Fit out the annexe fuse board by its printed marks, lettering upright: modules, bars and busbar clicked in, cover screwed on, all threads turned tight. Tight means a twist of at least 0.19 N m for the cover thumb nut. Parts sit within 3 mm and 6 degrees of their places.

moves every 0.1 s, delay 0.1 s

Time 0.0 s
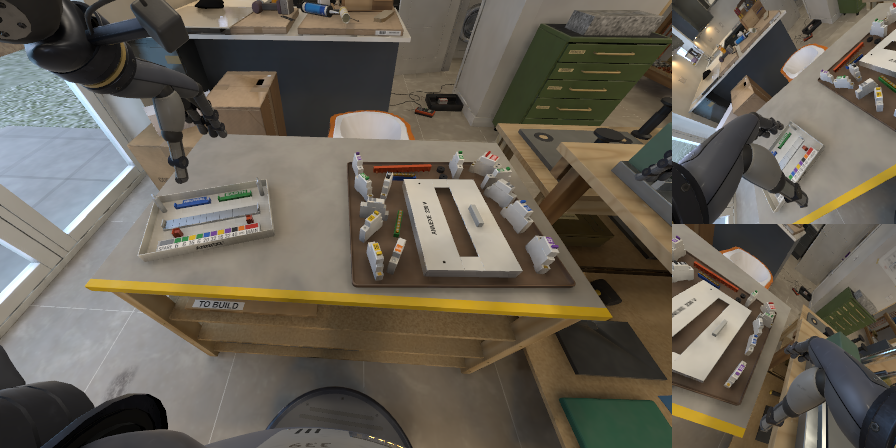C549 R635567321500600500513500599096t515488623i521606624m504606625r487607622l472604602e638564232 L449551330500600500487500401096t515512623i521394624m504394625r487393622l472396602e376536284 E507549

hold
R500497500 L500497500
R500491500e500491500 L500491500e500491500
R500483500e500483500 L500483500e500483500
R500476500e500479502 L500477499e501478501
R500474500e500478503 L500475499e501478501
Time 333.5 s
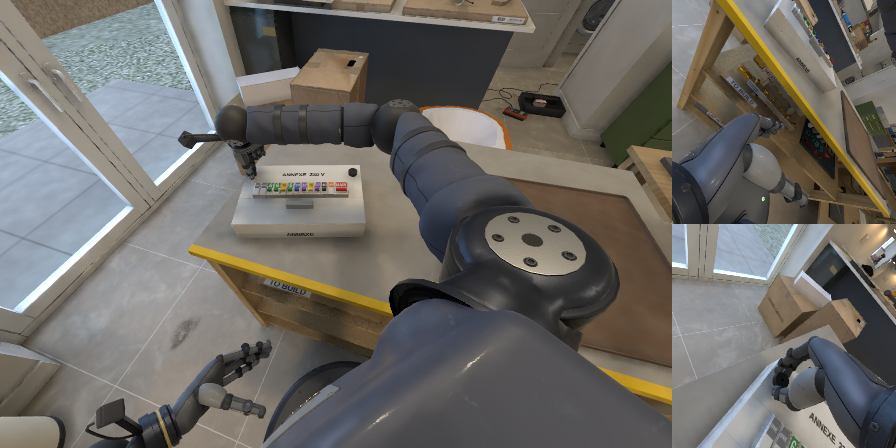C553 R441615384500600499494501600017t515529625i524560626m506562626r490543556l478542551e521563351 L467629262598518509516458411096t515512623i521394624m504394625r487393622l472396602e450625161 E457553

R501498500501555499500e447502483
R501498500500544500500t501511497i499495498m500495498
R501498499500521500500t500501500i500499500m500499500
R501498499500504499500t500498500i500501500m500501500
R501498500500498499500t500497500i500502500m500502500
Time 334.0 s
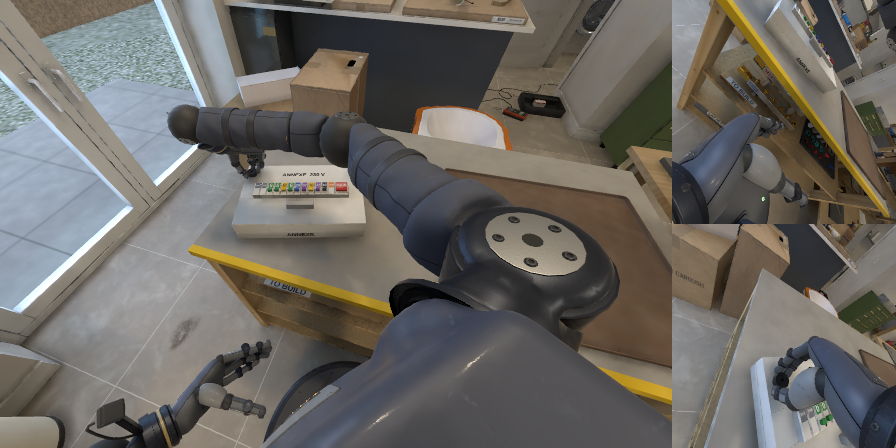C553 R441615384500600500560500580019t515528625i525561626m506563626r490543556l478542551e504564345 L467629262598518509516458411096t515512623i521394624m504394625r487393622l472396602e450625161 E457553

R500499500500487500500t500497500i500504500m500504500
R499500500500467500500t500495500i500510500m500507500r500499502l500499501e533498513
R501501500499452500500t500497499r500498503l500498504
R501501500499447500500i499505499r500499503l501498506e550494515
R500501499499446500500r500499506l500500504
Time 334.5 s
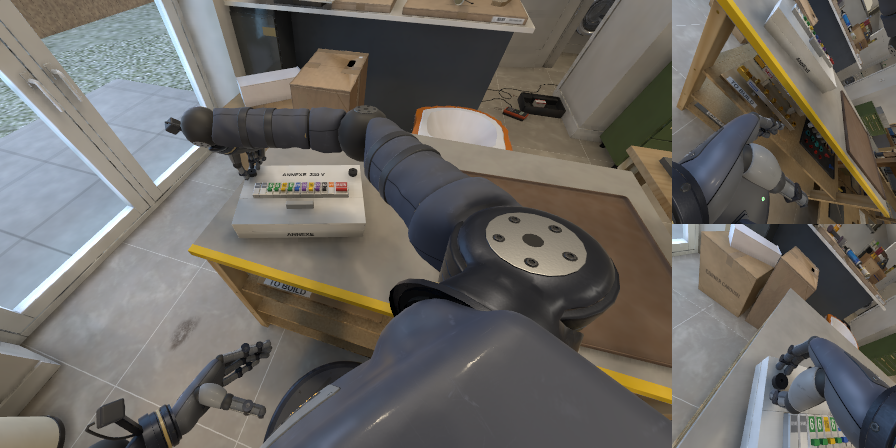C553 R441614385501600500511500599032t516522625i524570626m506570626r490541558l478540553e521563351 L467629262598518509516458411096t515512623i521394624m504394625r487393622l472396602e450625161 E457553

R499500498499446500500t499501500r500499505l500500502
R500500498499448501500r500500503l500500502
R500500499500452501500r500500502e529494502
R500500500500456501500r500500502
R500500500499459501500l501500501
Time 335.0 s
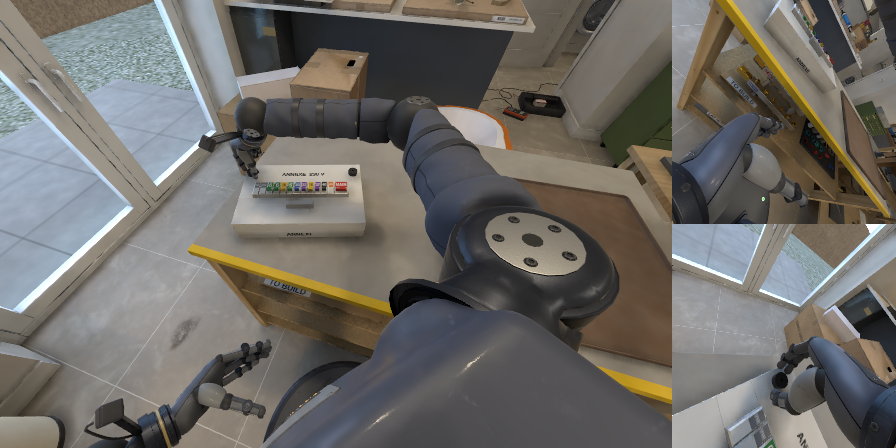C553 R440614384501600500425501566032t515523624i524570625m506570626r490541564l478540558e538561353 L466629262598518509516458411096t515512623i521394624m504394625r487393622l472396602e450625161 E457553

R500501500499461501500
R500500501500462501500t500505500i500496500m500494499r500500501l501499502
R500500500500461500500
R500500499500460500500t500505500i500496500m500494500
R499500499499459500500t500504500i500496500m500495500
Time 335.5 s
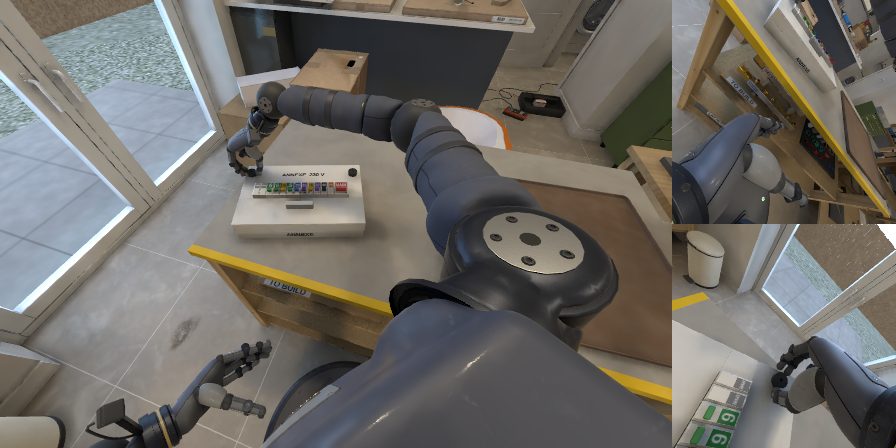C553 R440614384501600500400501498024t515527624i524567625m506565625r490541566l479539560e533564353 L467629262598518509516458411096t515512623i521394624m504394625r487393622l472396602e450625161 E457553

R500501500500458500500t500499500i500496500m500495500
R499500500500459500500i500496500m500495500
R499500499500473500500i500496500m501500500
R500500498500490500500t500505499i500499500m500499499
Rt500514497i499498499m500497498r500500498l500500498
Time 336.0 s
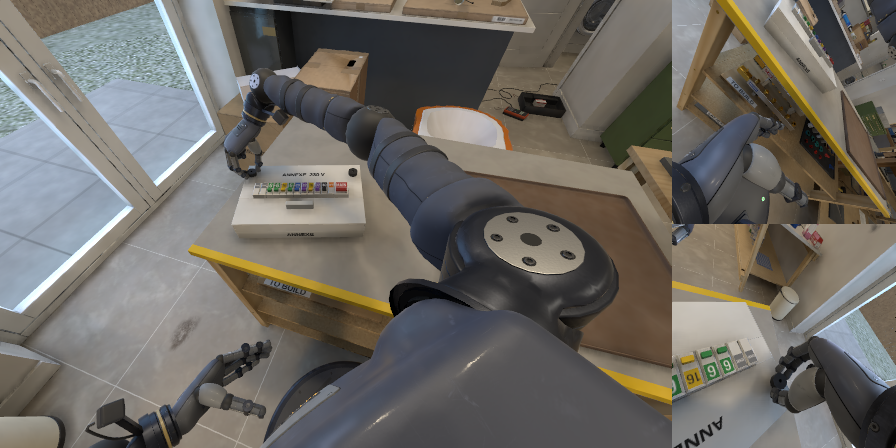C553 R440614384500600499420499439021t516525625i524561625m506560625r490541566l479539560e516564350 L467629262598518509516458411096t515512623i521394624m504394625r487393622l472396602e451625161 E457553

Rr500500497
R500500500t501509498l501500497
Rt501510498i500497499m500495498r500500497
Rt501512497m500494498r500500497l501500497
Rt501513497i500496499
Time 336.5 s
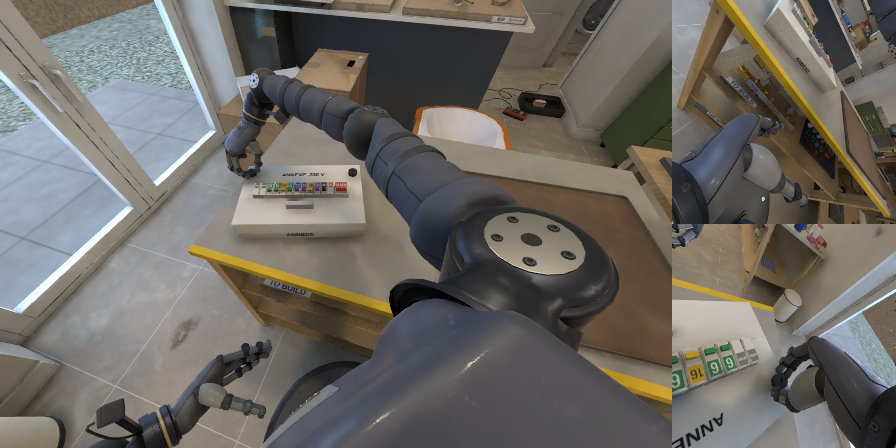C553 R440614384500600500421500439019t515528624i523561625m506561625r490540562l480539556e515564350 L467629262598518509516458411096t515512623i521394624m504394625r487393622l472396602e450625161 E457553

R500500500500502500500m500493497r500500497l500500498e503496502
R500500500501516499500l500500498
R500500500501532499500i499497499r499500497l500500498
R501500500500539501500
R501500500500540501500r500501498l500501499
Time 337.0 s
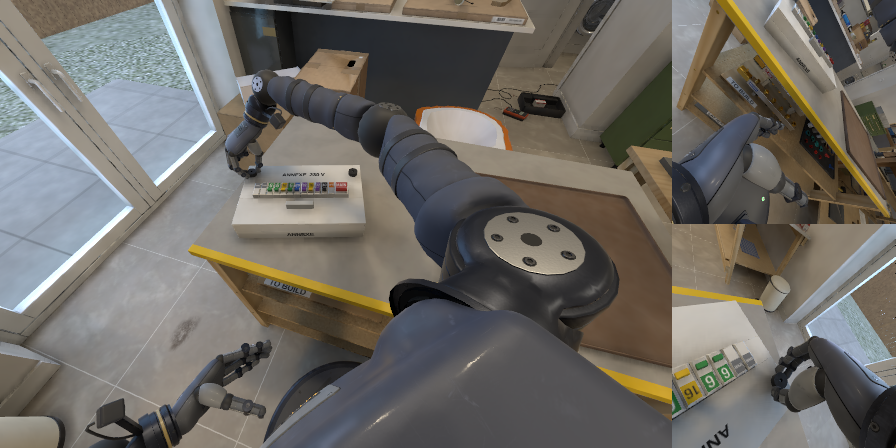C553 R440615384501600500406501467018t515528624i524561625m506561625r490540558l479539553e529564352 L467629262598518509516458411096t515512623i521394624m504394625r487393622l472396602e450625161 E457553

R500500499501539500500t503515496i499495499m499492497l500501499
R500500499501538500500t503516495i499494498m499491496l500501499e522488502
R500500500500538501500t503517495r499501499l500501499
R500500500500538501500i499494498m500490496
R500499500501539500500r499501499l500501499
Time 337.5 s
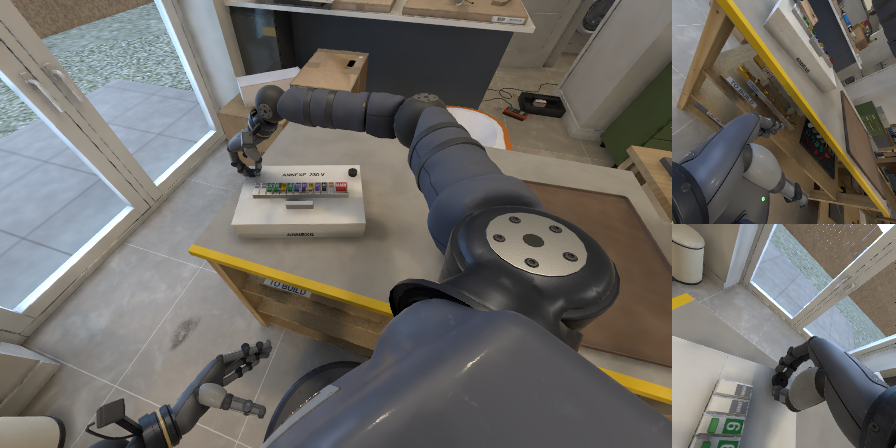C553 R441615384500600500408500539017t515529624i523561625m506561625r490541557l478541551e539559353 L467629262598518509516458411096t515512623i521394624m504394625r487393622l472396602e450625161 E457553

R500499500501541499500
R500499500500544500500
R500499500500549500500
R500499500501553499500
R500499501501555499500
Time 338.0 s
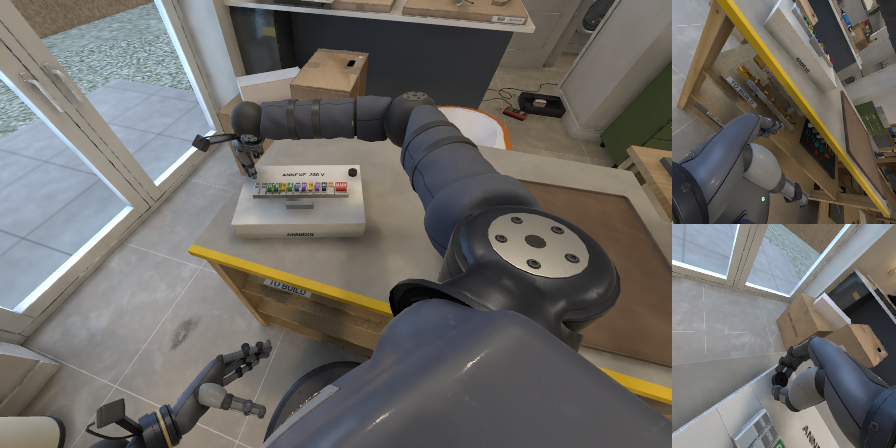C553 R441615384500600499467501594017t515530624i524562625m506561625r490542556l478541551e527561353 L467629262598518509516458411096t515512623i521394624m504394625r487393622l472396602e450625161 E457553

R500499501501555499500e449503489
R500499501501555499500
R501499500501549499500t502511497i499495498m500493497r500501500
R501499500500529499500t501504499i500499499m500498499r500501500
R500499500500509499500t500499500i500501500m500501500r500499500
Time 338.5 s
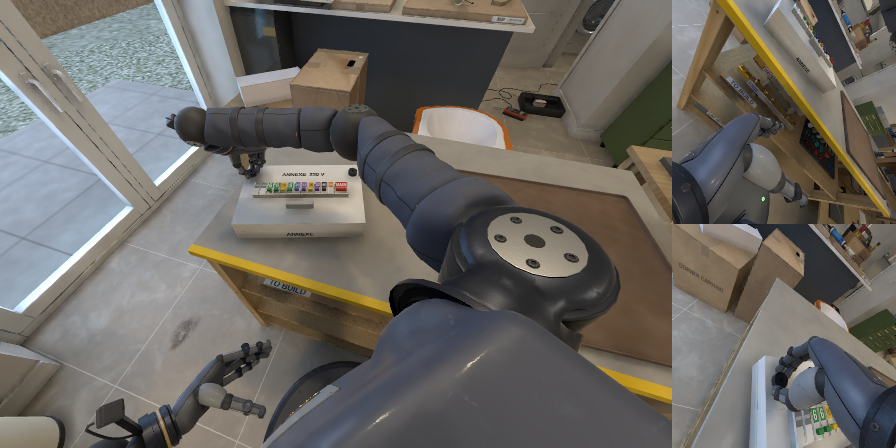C553 R441615384500600500557500582017t515529624i524562625m506561625r490542556l478541551e505563346 L467629262598518509516458411096t515512623i521394624m504394625r487393622l472396602e450625161 E457553

R500499500500500499500t500498500i500503500m500502500r500499500
R500499500500493500500t500497500i500504500m500503500
R500499500500474500500t500496500i500505500m500505500l500500501e526495511
R500500500500455500500i500505501m500508500r500498503l500499503
R501500500499448500500m500506500r500499506l501497504
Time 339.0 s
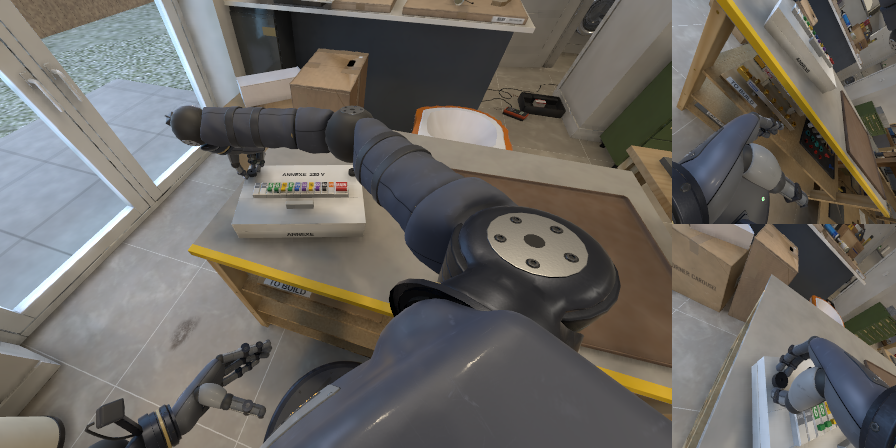C553 R441615385501600500535500594027t515524624i524567625m506567625r490542556l478541551e515562350 L467629262598518509516458411096t515512623i521394624m504394625r487393622l472396602e451625161 E457553

R501500500499447500500i500502500m500503500l501498505e549496511
R499500499500446500500r500500503
R499500499500447500500i500501500r500500502
R500500499499451500500r500500502l500500502e529494503
R500499500499455500500r500500502
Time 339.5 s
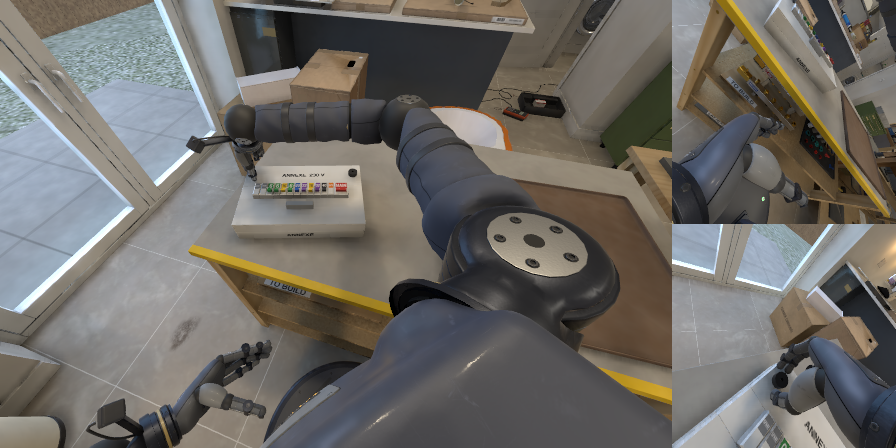C553 R441615384501600500440501580033t515523624i524570625m506571626r490540563l478539557e536560354 L467629262598518509516458411096t515512623i521394624m504394625r487393622l472396602e450625161 E457553

R499499501499459501500r500500502l501500502
R499499500499462501500r500500502l501500502e503501500
R500500500500463501500t500502500i500498500m500498500
R500500500500462500500t500505500i500495500m500495500
R500501500500461500500t500505500i500495500m500495500
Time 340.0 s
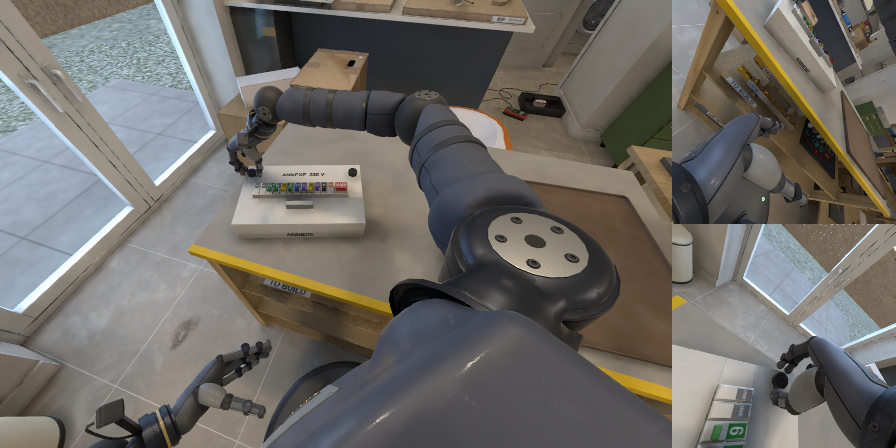C553 R440614384501600500402501518031t515524624i524569625m506570626r490540566l479539560e537561353 L466629262598518509516458411096t515512623i521394624m504394625r487393622l472396602e450625161 E457553

R499499500500460500500t500505500i500495500m500494500
R500500500500458500500t500502500i500495500m500494500
R500500500500457500500t500499500i500495500m500494500
R500500499499467500500i500495500m501497500
R500500499500484499500t500505499i500498499m500498499
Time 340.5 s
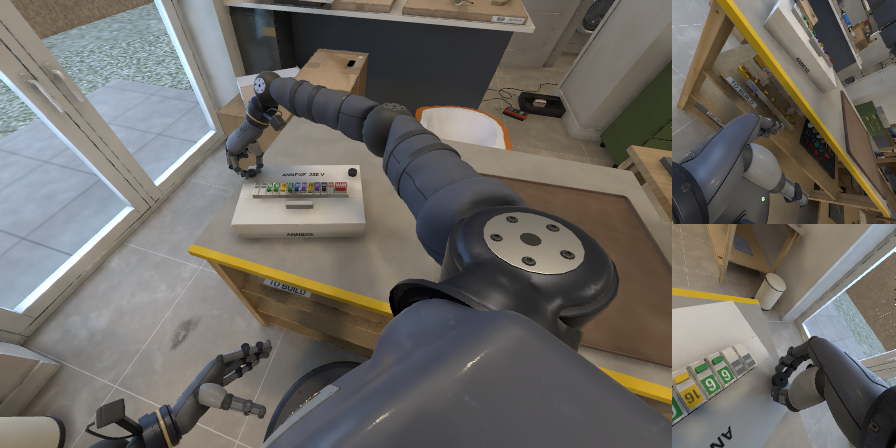C553 R440614384500600500416500445021t516526625i524562626m506562626r490540566l479539560e517563350 L467629262598518509516458411096t515512623i521394624m504394625r487393622l472396602e450625161 E457553

Rt500514497i499497499m500497498r500500498l500501498
Rt501517496i499496499m500496498r500500497l501500497
R500499500500500500500t501515496i499495498r500500497l501500497
Ri499493498m500494498r500500497l501500497
Rr500500497
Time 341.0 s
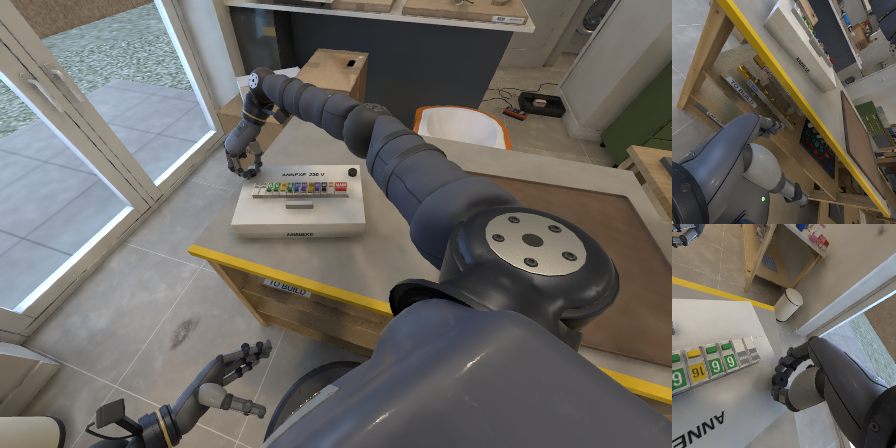C553 R440614384501600500421501439018t515528625i524562626m506562625r490540563l479539557e515563350 L467629262598518509516458411096t515512623i521394624m504394625r487393622l472396602e450625161 E457553

Rt501515496r500500497l500500498
Rt501514496i499494498r500500497l500500498
R500500499500509500500l500500498
R500500499500526500500r500501497l500501498
R500500499500538501500
